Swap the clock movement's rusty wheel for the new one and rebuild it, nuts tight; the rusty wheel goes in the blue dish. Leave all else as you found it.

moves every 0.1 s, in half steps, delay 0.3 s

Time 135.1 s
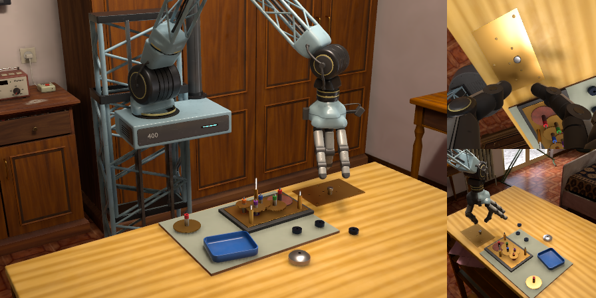C521 R565647612500600503506503400029t500472676i530625657m500525678r470624658e487511660

R403500441498504502500
R400500442r500502498
R402500442498502500500e455492488
R403502441498502500500e455492488
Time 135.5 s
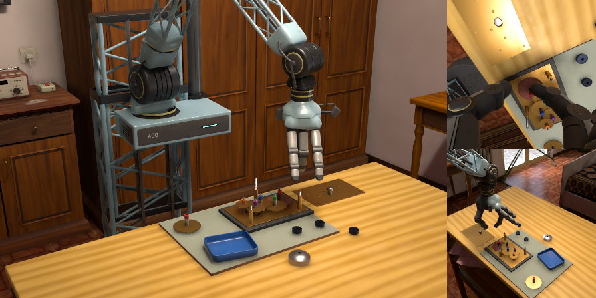C521 R549646602500600501504501400029t500472676i530625657m500525678r470623659e479508660

R405504441496504501500e462496487
R408516443e471500483
R415532451498502502500r500503497
R437546463
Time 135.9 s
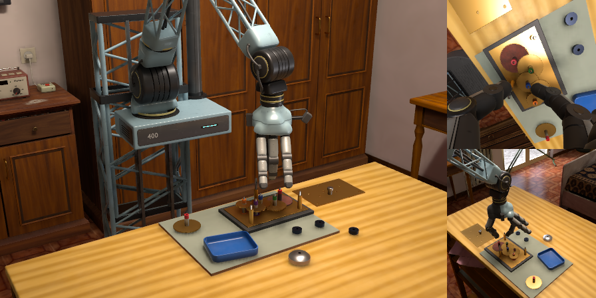C521 R529646590500600500503500400029t500472676i530625657m500525678r470623659e470506658

R465550480
R489534494
R498514500498500500500
hold
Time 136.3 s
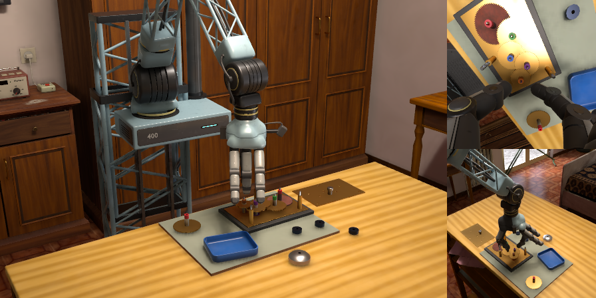C521 R514653581500600500501500400029t500472676i530625657m500525678r470623659e466507653

hold
hold
R500512500500506500500
R500524500500510500500
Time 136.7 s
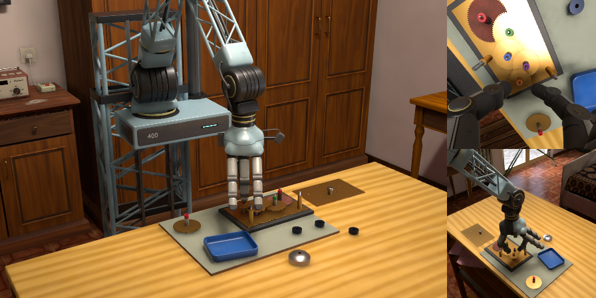C521 R514656581500600499501499400029t500472676i530625657m500525678r470622659e466508651

R502532500500508500500
R500528500
R500516502
hold
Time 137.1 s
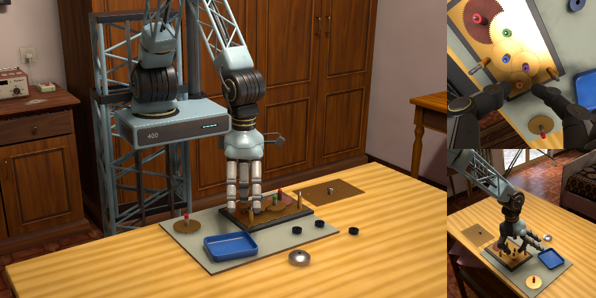C521 R514659581500600499497499400029t500472676i530625657m500525678r470622659e467509650

R500500500
hold
hold
Rt500504500m500496500r500502498
